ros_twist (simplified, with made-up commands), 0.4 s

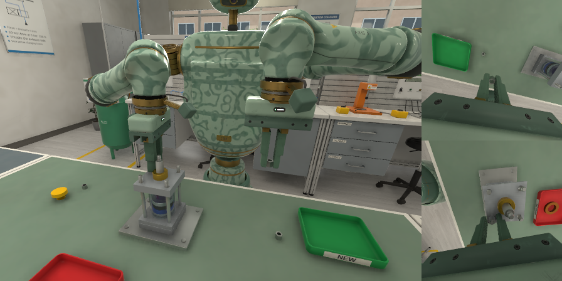R 507 -101 138, 1 -1 -100, 99 12 0, 21. L 500 149 178, -1 0 -100, 4 -100 -1, 12. Base. Camera 858 111 351, -91 -21 -37, -24 97 2

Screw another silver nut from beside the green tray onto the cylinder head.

right_twist: {linear: {x: -0.001, y: -0.020, z: 0.055}, angular: {x: 0.00, y: 0.00, z: 0.00}}
right_gripper: {position: 0.021}
left_twist: {linear: {x: 0.069, y: -0.204, z: -0.007}, angular: {x: 0.00, y: 0.00, z: 0.00}}
left_gripper: {position: 0.000}
cmd_vel: {linear: {x: 0.000, y: 0.000}, angular: {z: 0.000}}
